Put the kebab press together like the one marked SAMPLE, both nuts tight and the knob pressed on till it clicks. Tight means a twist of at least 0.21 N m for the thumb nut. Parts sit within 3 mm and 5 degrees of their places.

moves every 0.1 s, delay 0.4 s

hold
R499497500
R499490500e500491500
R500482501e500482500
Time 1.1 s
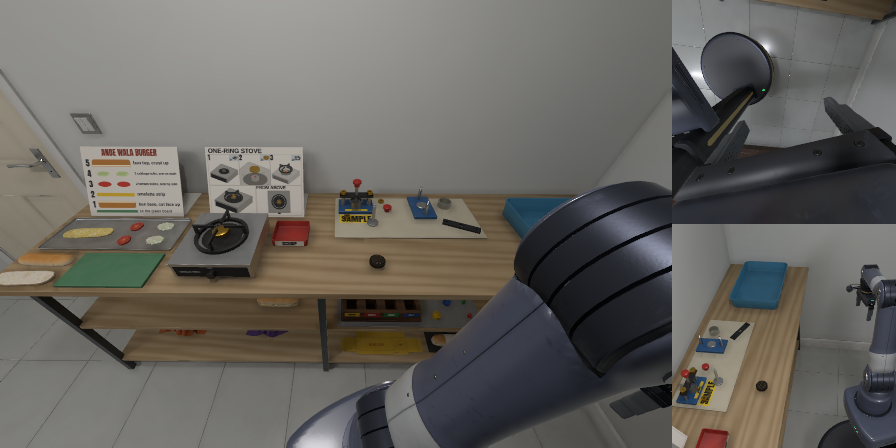C540 R626618285500600500592500539110e547531275

R500477501e500478500
R499477501e500479500
R499480500e500479500
R500488500e502484500
hold
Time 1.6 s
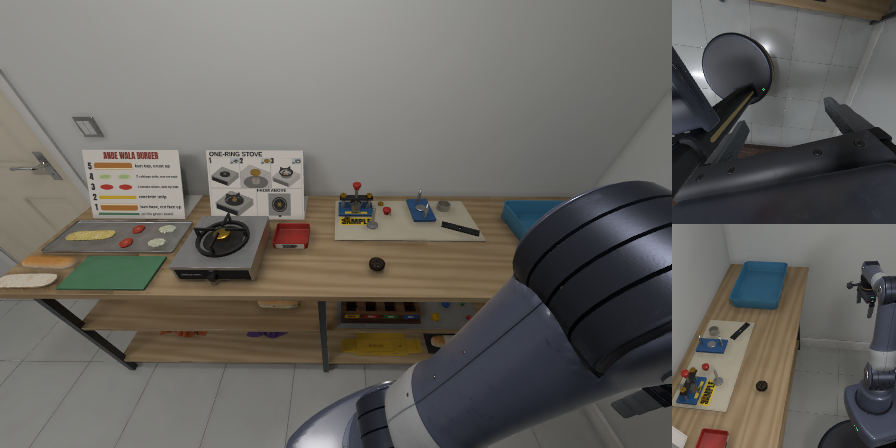C540 R625619284500600500592500539110e545533274

hold
hold
hold
hold
B501498498
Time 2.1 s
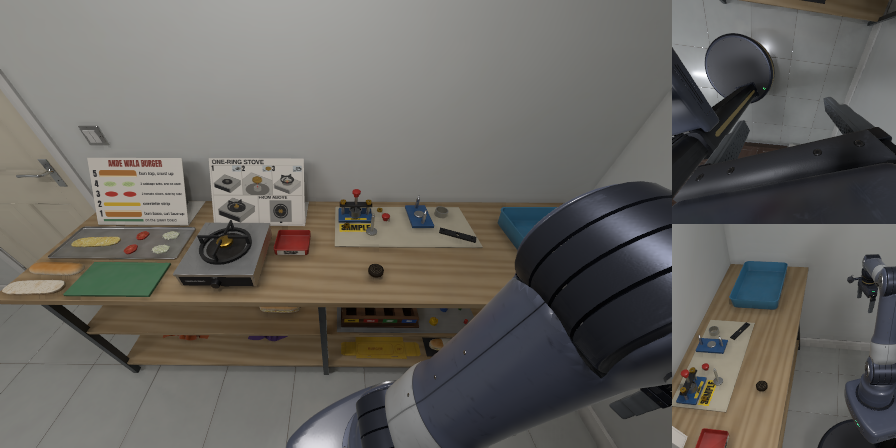C540 R624621289500600500592500539110e545533279

B505491491
B511481481
B518470470
B523460460
B526453453
B529447447
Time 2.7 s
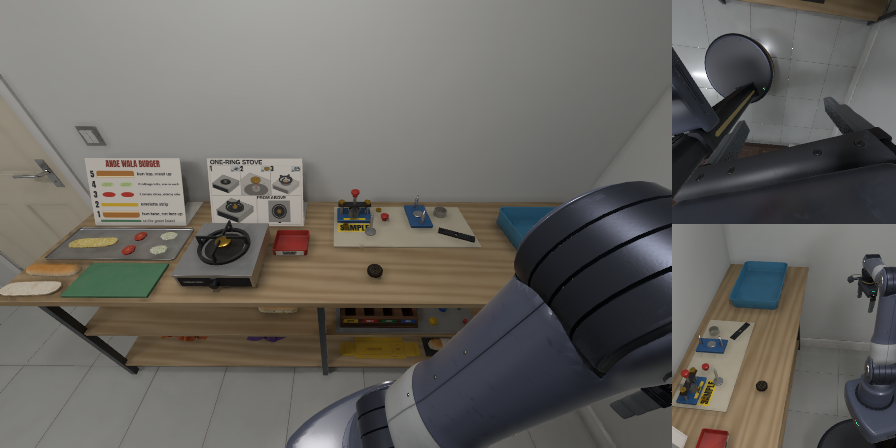C540 R624620289500600501592499538110e546533280

B530445445
B531443442
B530445445
B528449449
B524455455
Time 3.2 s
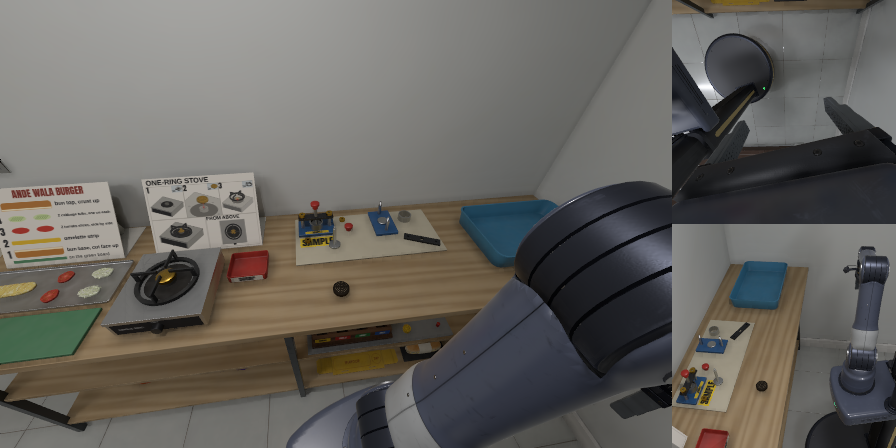C540 R627619286500600500593500537110e548532277

B520463463
B516472472
B510483482
hold
hold
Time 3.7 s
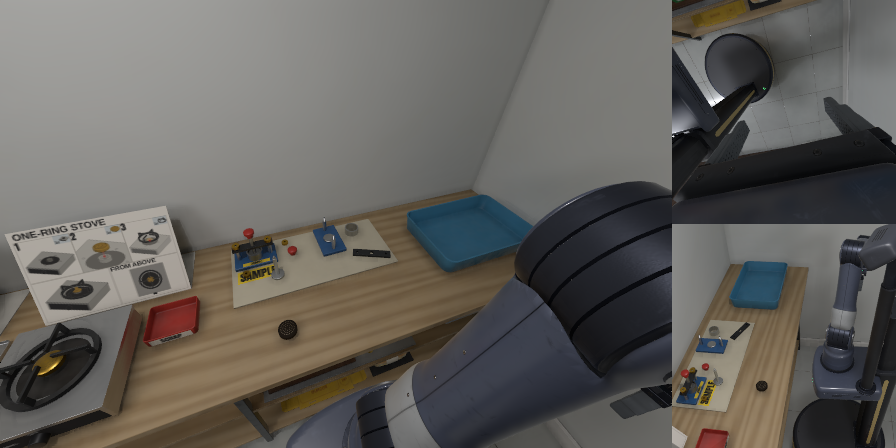C540 R627620285500600500592500538110e547532275

hold
hold
hold
hold
R498500501500500500460
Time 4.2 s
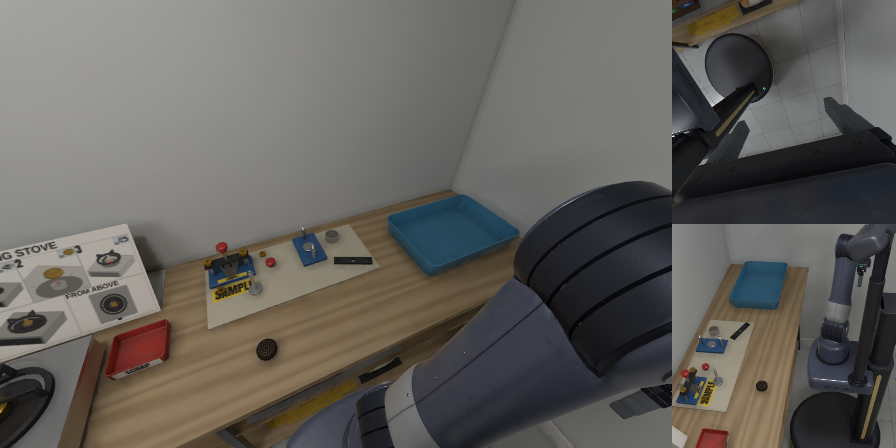C540 R626614282500600500592500540110e547526272

R493502506500500500460
R485503513500500500460
R475506522500500500460
R469508529500500500460
R464509533500501500460
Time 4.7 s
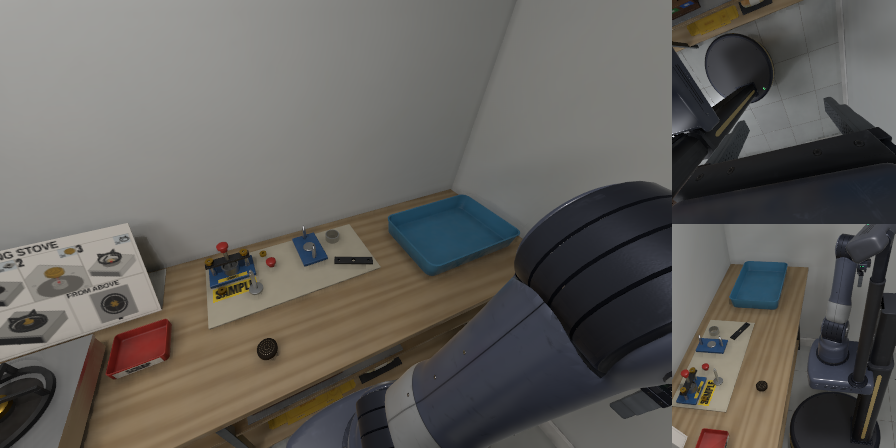C540 R626614283500600500592500540108e547526272

R462509534500501500468
R461510535
R461510535
R461510536
R461510536
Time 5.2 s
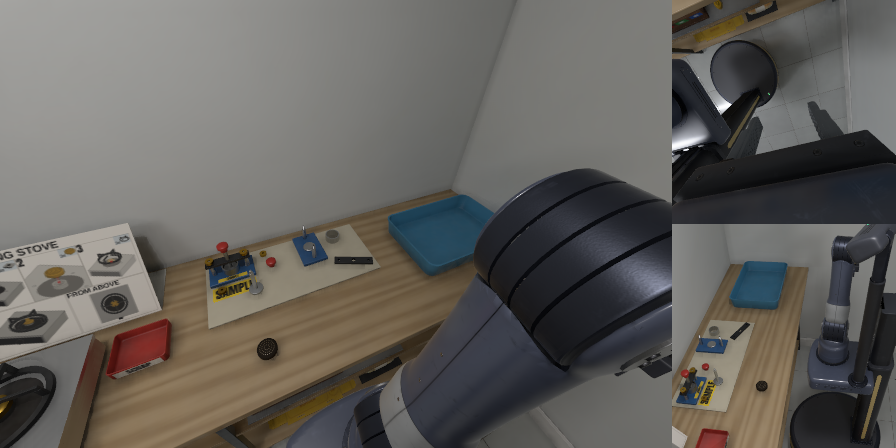C540 R612618295500600500592500539063e538525273

R462510535
R461510536
R461510536501501500500
R462510536
R462511535
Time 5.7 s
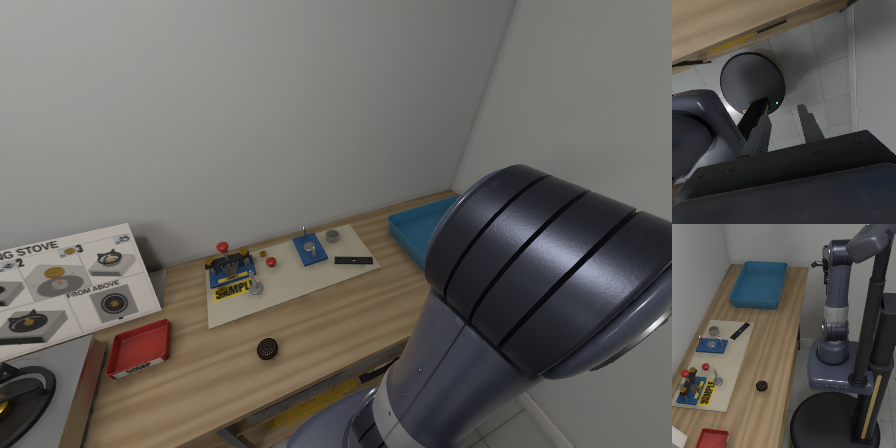C540 R592623314501600500592500539040e530524273

R462511536500500501500
R462510536
R462510537
R462510536501501501500
R462510536
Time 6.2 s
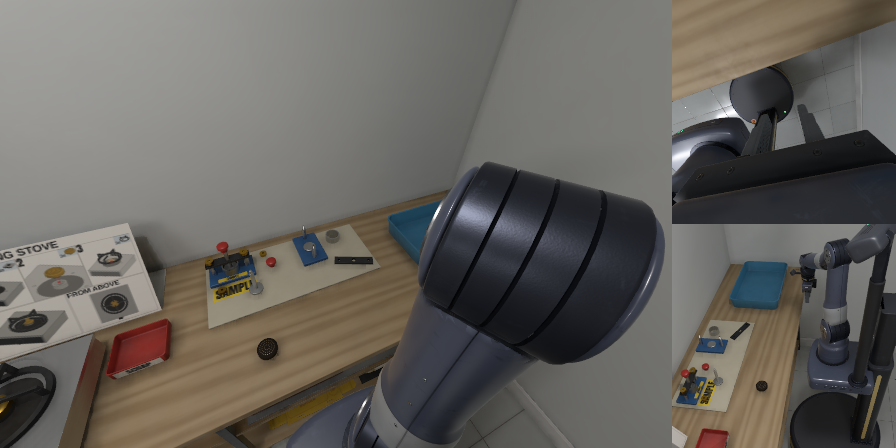C540 R570629333501600500592499538040e529524275

R461510537
R461511538
R462510536
R463510536
R462510536500501500500
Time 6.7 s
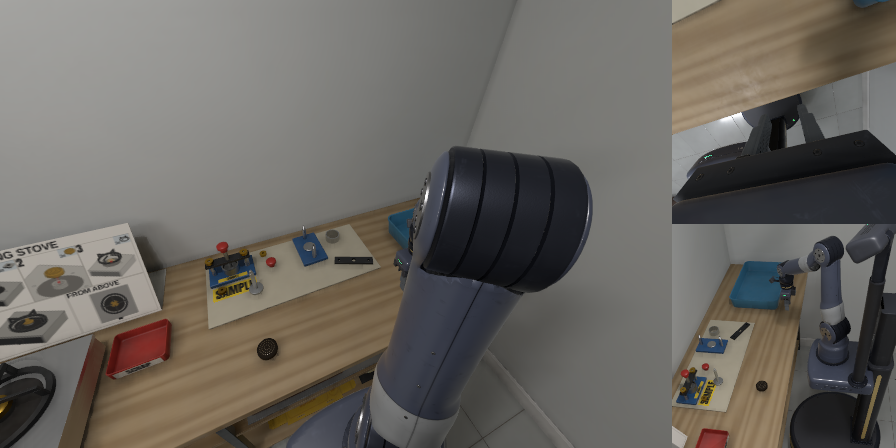C540 R549635352500600500593500537040e530526287

R462511536
R461511537
R462510537
R463510536
R463510535
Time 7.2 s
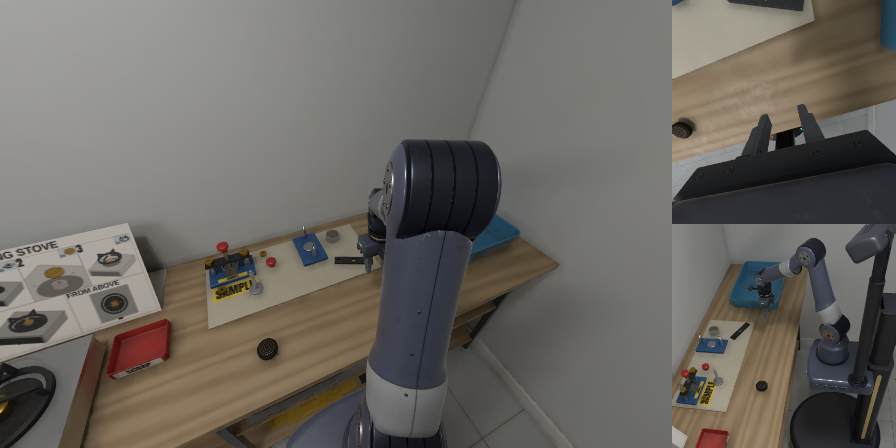C540 R528640371501600499593500537040e526531304

R462510535501501501500
R462511536
R462511536
R462511535
R465511532
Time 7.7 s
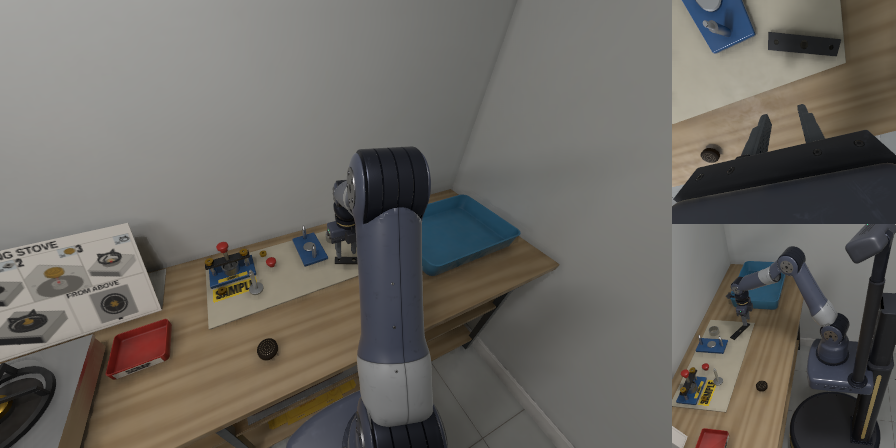C540 R507646391501600499593500536040e517541321

R469511529
R479509520
R487507511
R495503505501501500500
R499501501
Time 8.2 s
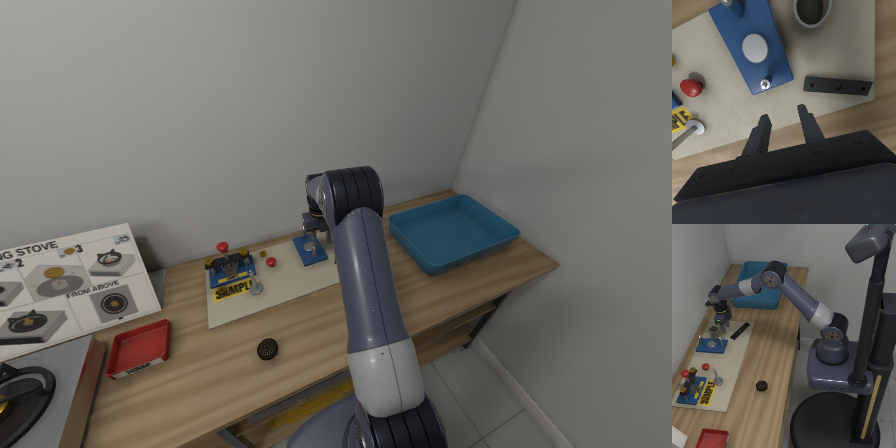C540 R486653409500600499593500535040e507557336

hold
hold
hold
hold
hold
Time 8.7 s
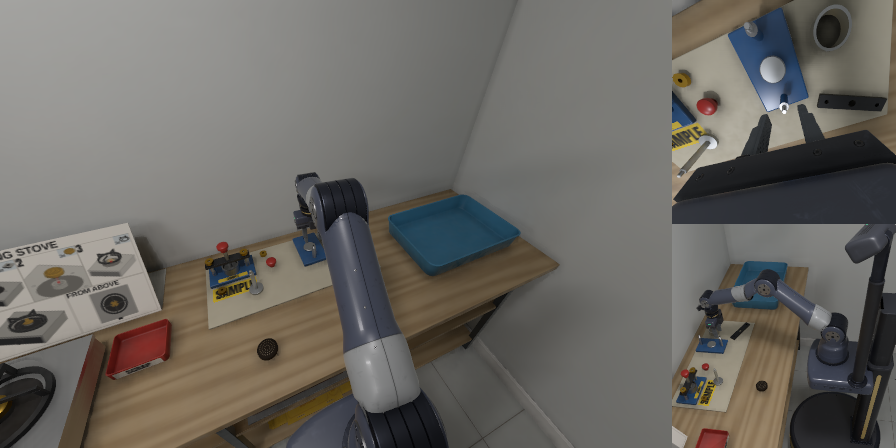C540 R479656416500600500594500535040e503564341

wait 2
R501499499
R502498499
hold
R501499499
hold
R500501499500500500487
R500507498
R500515497
R501525497
R501532498
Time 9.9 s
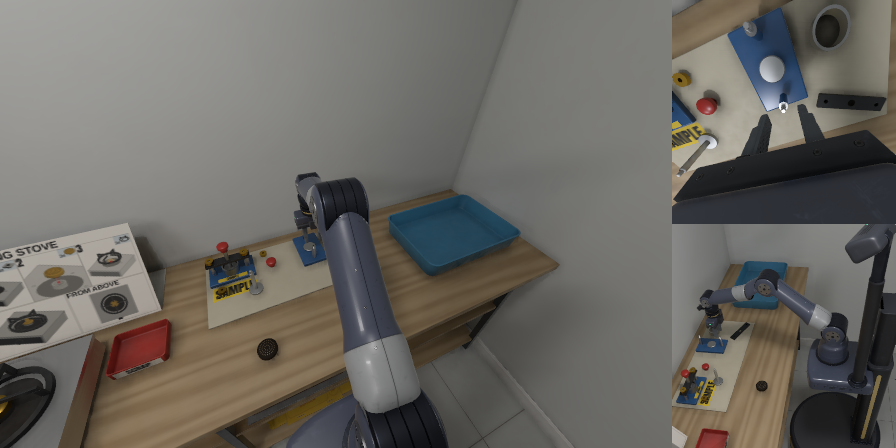C540 R480656415500600500594500535040e503564341

R501533499
R500527499
R500517499
R500510499
R501504500
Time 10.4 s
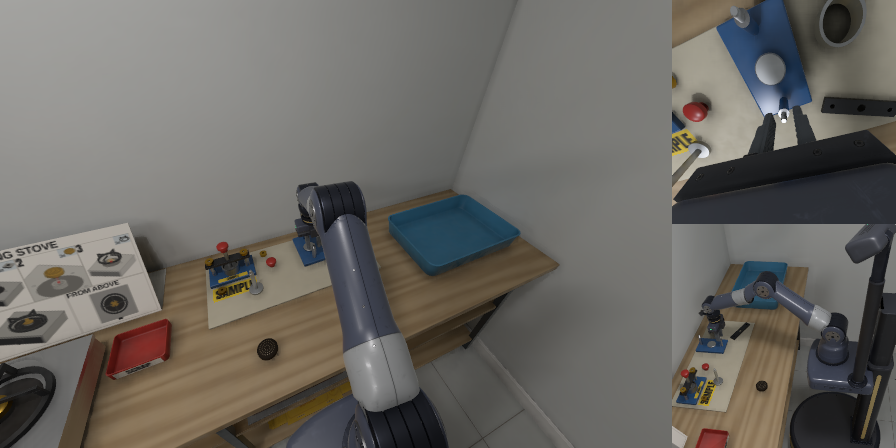C540 R479666415500600500594500535027e502568343

hold
hold
hold
R500499499500500500480
hold
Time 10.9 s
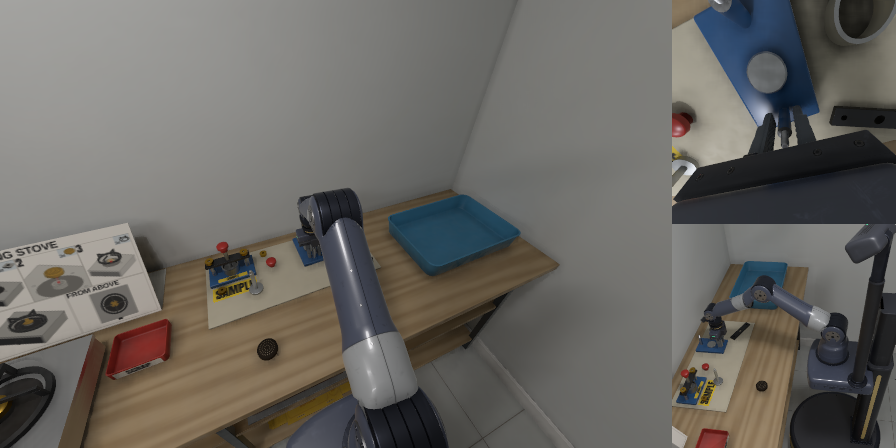C540 R479676415500600500594500535027e501572346

hold
hold
hold
hold
hold
hold
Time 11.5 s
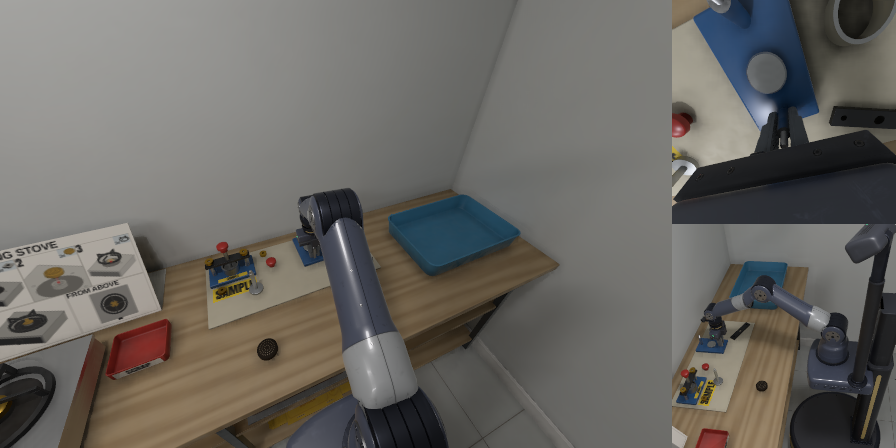C540 R479676415500600500594500535016e501572346

hold
R501499498
hold
R501498496
R502498495
R502498494
R503498493
R503498492
R504498493
R504498492
R504498491
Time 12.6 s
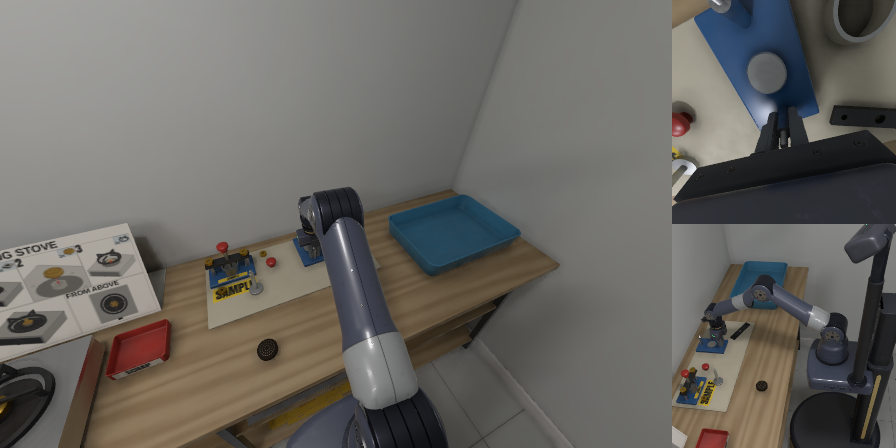C540 R480676414500600500594500534016e502572345

R504498491
R504498492
R504498492
R505498491
R505498491
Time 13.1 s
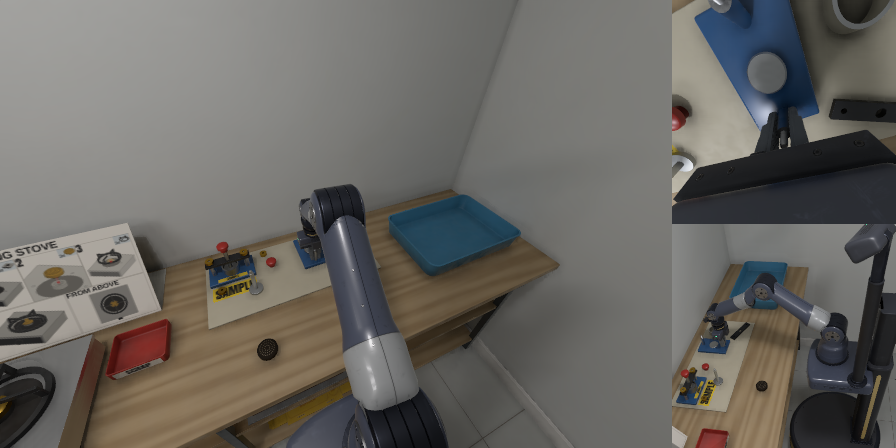C540 R481676411500600500594500534016e502569344

R504498491
R504498491
R504498491
R504498492
R504498492
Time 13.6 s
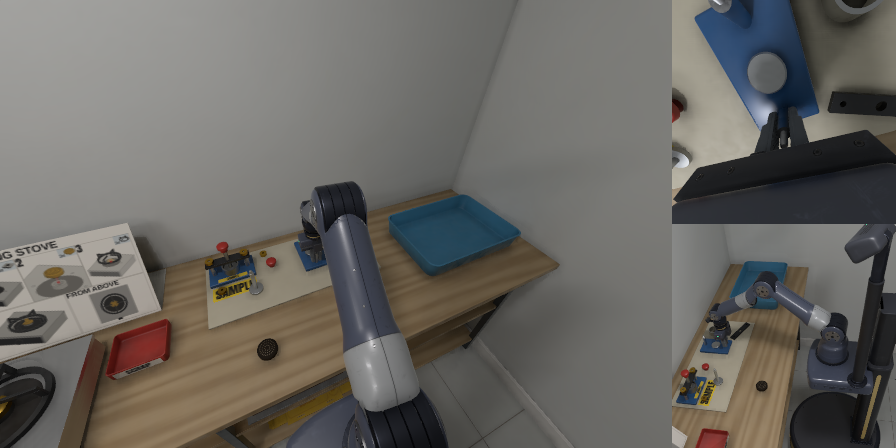C540 R482676408500600500594500534016e503567343

R504498492
R504498493499499500500
R504499494
R503499495
R503499495
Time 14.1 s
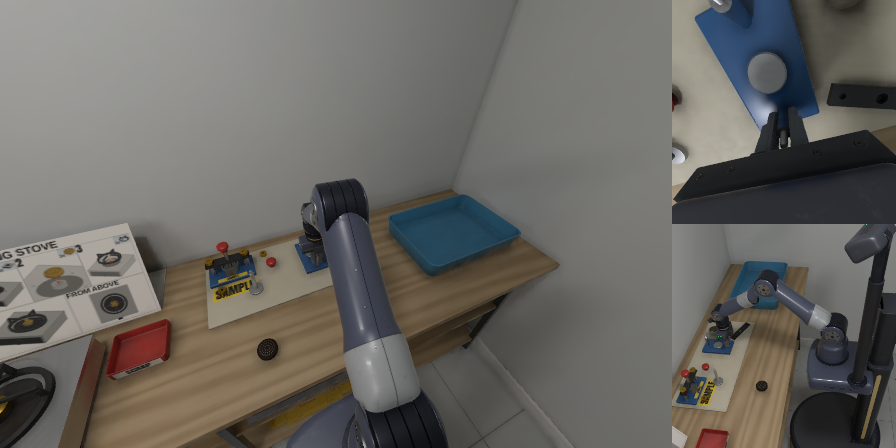C540 R483676405500600501594500534016e503565341

hold
hold
R501499499500500500500
hold
hold
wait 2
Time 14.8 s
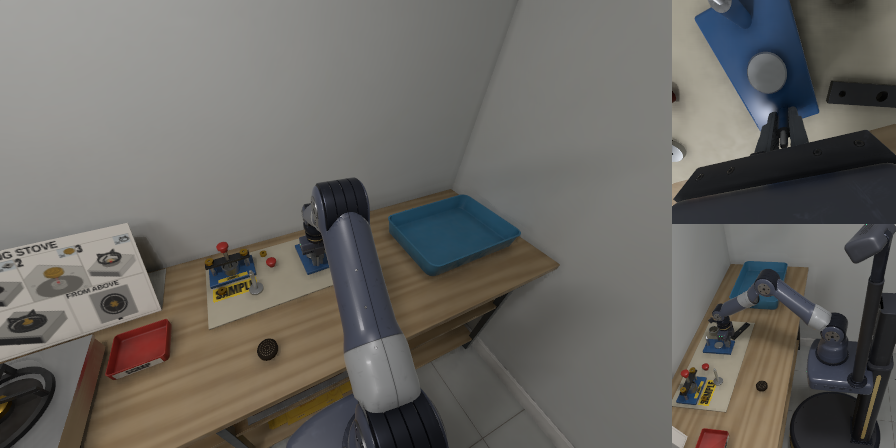C540 R483676405500600500594500535016e503564341

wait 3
R500499499500500500511
hold
hold
R501500500
hold
hold
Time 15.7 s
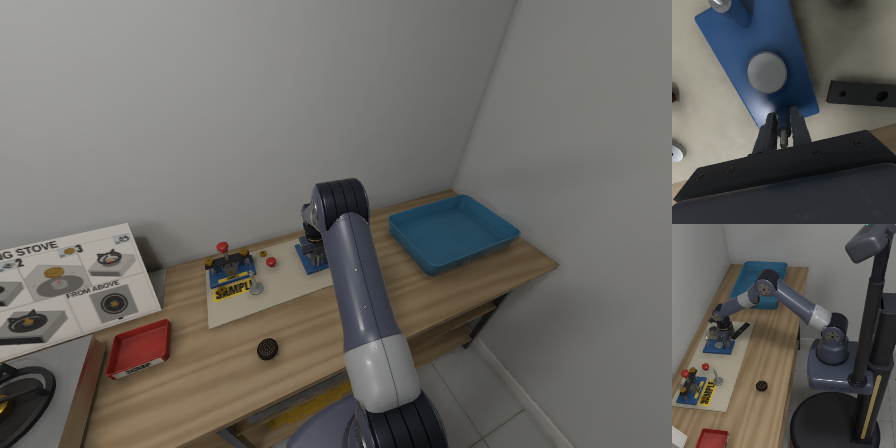C540 R483676405500600500594500535025e503564341

hold
R502489497500500500540
R502478496500500500540
R502466498501499500540
R502460503502499500540
R506465518502500501533
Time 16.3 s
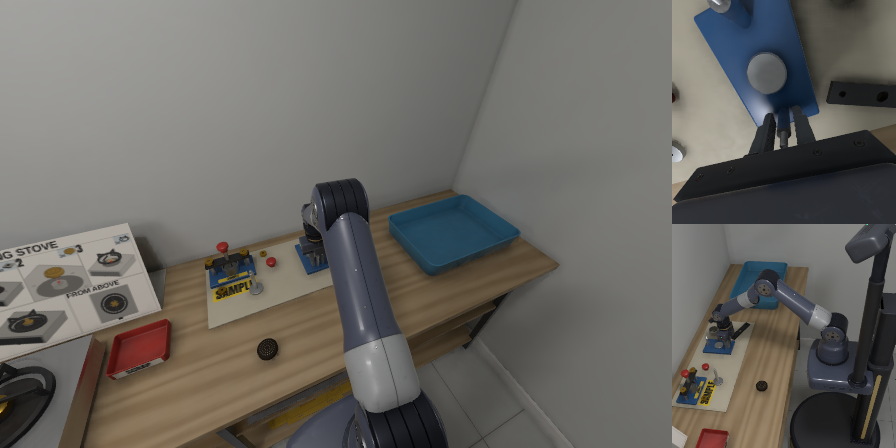C540 R483676405500600500594500535027e503564341

R512478533502500501500
R515497543503499501500
R515510546503499501500
R516517548503499501500
R516518548503499502500
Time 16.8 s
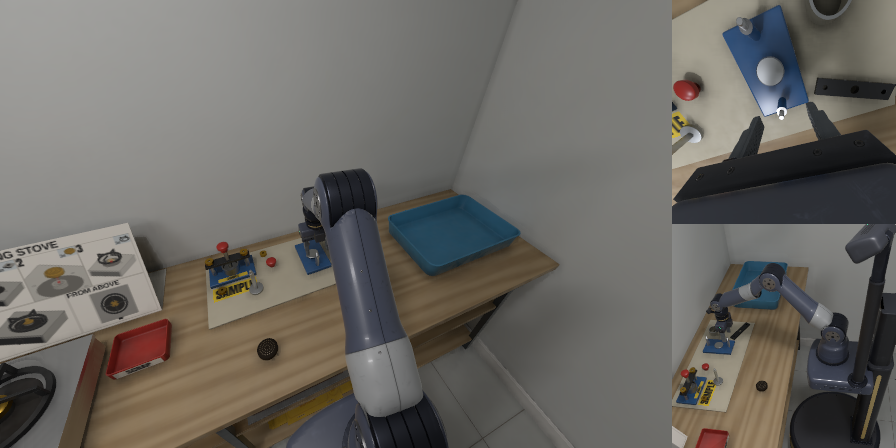C540 R484659408499600503593500535068e506557337

R514517544504499502500
R513516538
R509514526503500500500
R506512515
R502505506
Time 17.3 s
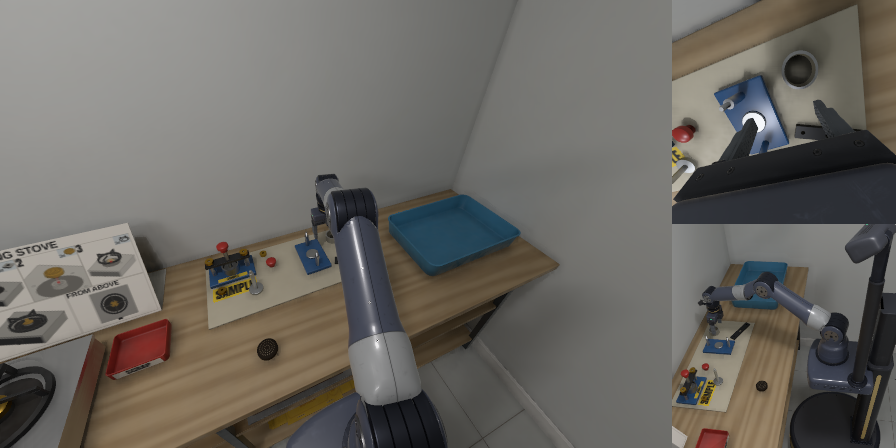C540 R492663432497600507593501537083e510576350

hold
hold
hold
hold
hold
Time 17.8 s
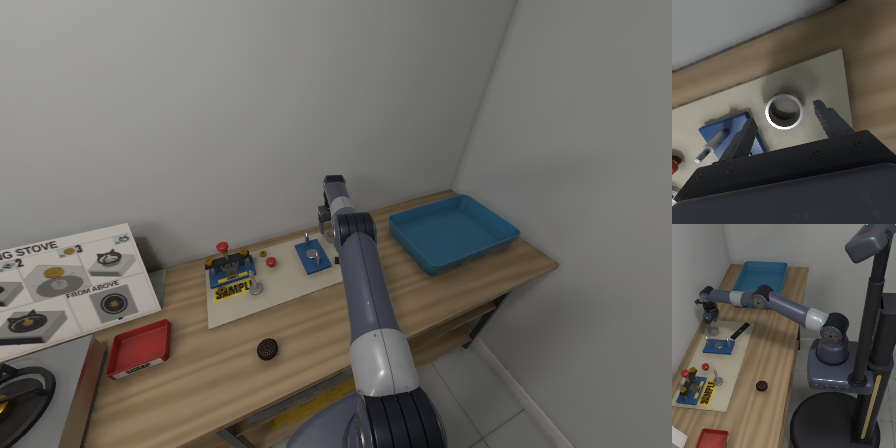C540 R497670445496599511593500537083e512595357

hold
R500504499500500500487
R500508498
R500513497499500500500
R500515498
R500516499
R500512499
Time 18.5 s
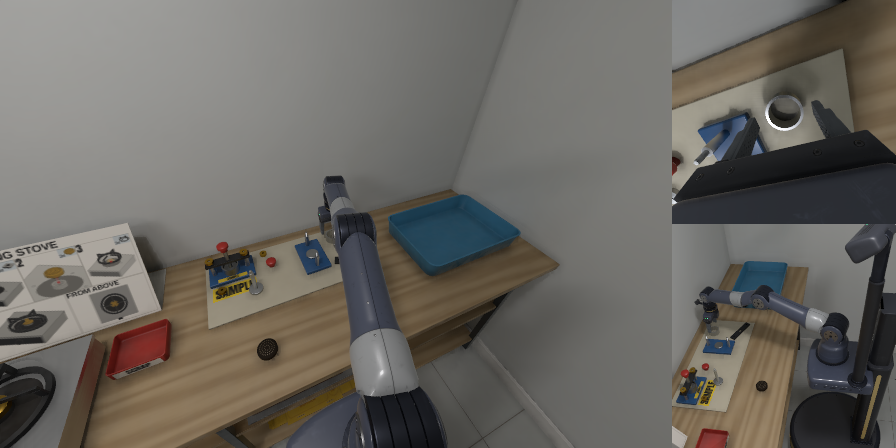C540 R496672445496599511593500537073e512595357

R501507499
R501504499
hold
R500500499
hold
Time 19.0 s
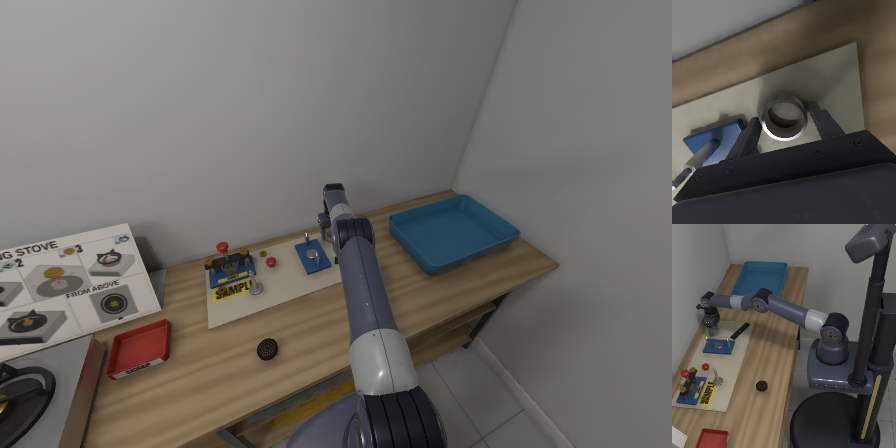C540 R496679445496599510593500537070e512600358

hold
hold
R500499499500500500478
hold
hold
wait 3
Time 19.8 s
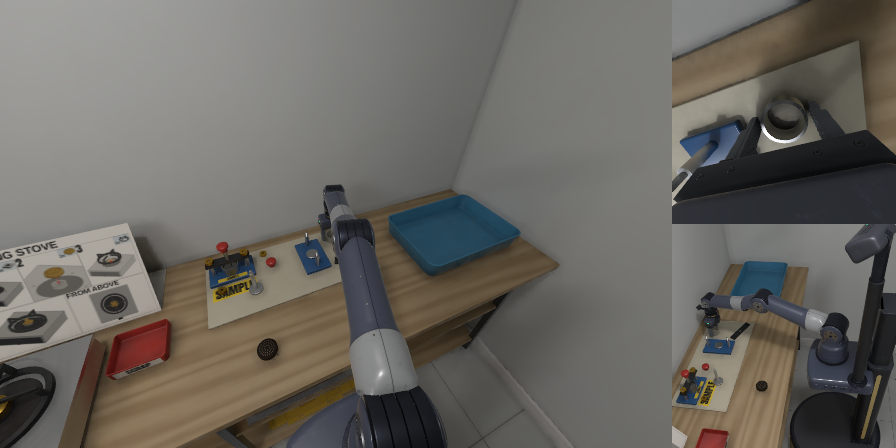C540 R496680445496599510593500537069e512601358

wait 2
R499491497500499500500
R497482495500498500500
R493475490500493500500
R490474484500487500500
R486473479500484500500
R484473476500482500500
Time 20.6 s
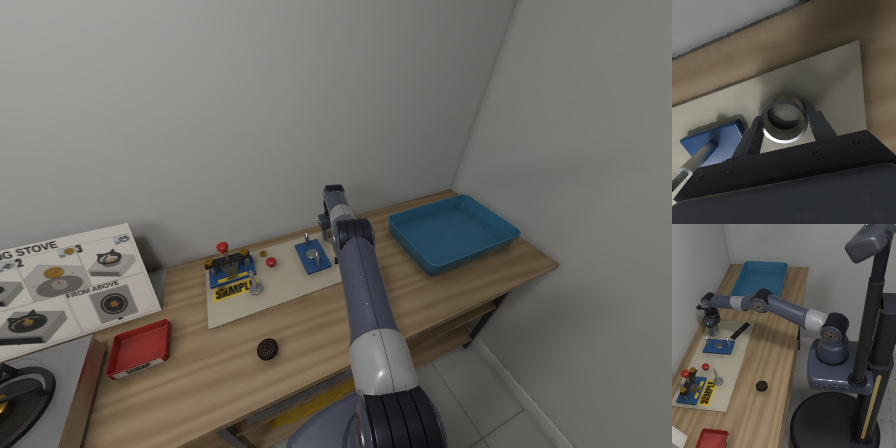C540 R496679444496599510593500538058e511599357

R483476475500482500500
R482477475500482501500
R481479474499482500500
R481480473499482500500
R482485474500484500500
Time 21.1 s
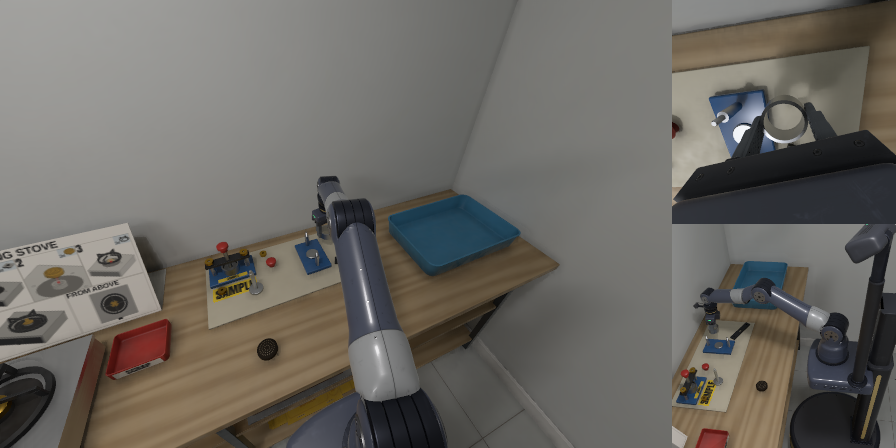C540 R490666436494599509581500558058e509581352

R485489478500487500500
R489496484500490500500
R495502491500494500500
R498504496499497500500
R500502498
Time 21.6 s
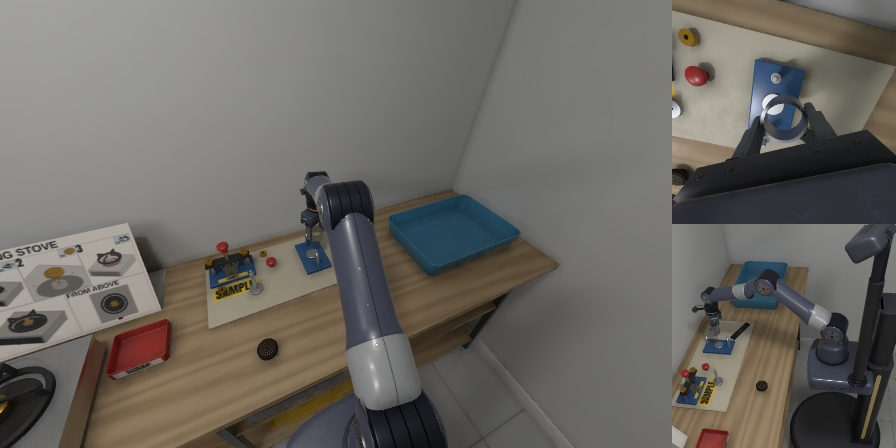C540 R480656422491599506558500582058e506565343

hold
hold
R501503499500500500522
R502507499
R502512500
